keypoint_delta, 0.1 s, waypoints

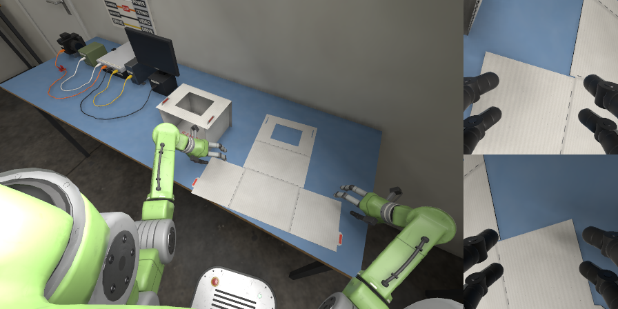R 416 675 278, -18 81 56, 69 51 -51, 76, tips 18 -46 146, 18 46 147, -18 46 147, -18 -46 147. L -70 676 471, 54 80 25, 84 -52 -16, 76, tips 18 46 146, 18 -46 146, -18 -46 146, -18 46 146. Base. Camera 765, 0 81 58, 100 0 0

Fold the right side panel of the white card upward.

R499500499497498503505501499t500500500i500500500m500500500r500500500 L483499509492504510497498501t500500500i500500500m500500500r500500500 B501500501
